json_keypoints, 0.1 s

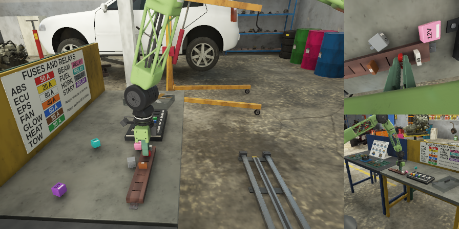R 888 11 25, 0 0 -100, 38 -92 0, 8. Base. Camera 484 572 510, 42 -81 -42, -89 -45 -2
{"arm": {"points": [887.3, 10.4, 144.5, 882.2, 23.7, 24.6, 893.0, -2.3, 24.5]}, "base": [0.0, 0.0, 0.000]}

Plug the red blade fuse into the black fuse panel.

{"arm": {"points": [887.4, 10.4, 151.1, 883.8, 19.9, 31.1, 891.5, 1.4, 31.0]}, "base": [0.0, -0.2, 0.000]}
